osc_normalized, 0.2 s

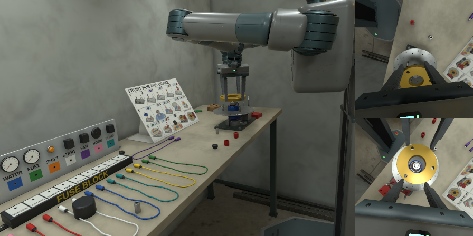R 438 -277 167, -9 23 -97, 94 34 -1, 71. L 392 -143 165, 8 -21 -97, 94 34 0, 71. Base. Camera 130 1095 394, 42 -88 -24, -91 -41 -9

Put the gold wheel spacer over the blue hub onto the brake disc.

[0.002, -0.003, 0.000, 0.000, 0.000, 0.000, -0.10, -0.001, -0.004, -0.001, 0.000, 0.000, 0.000, -0.09, 0.000, 0.000, 0.000]
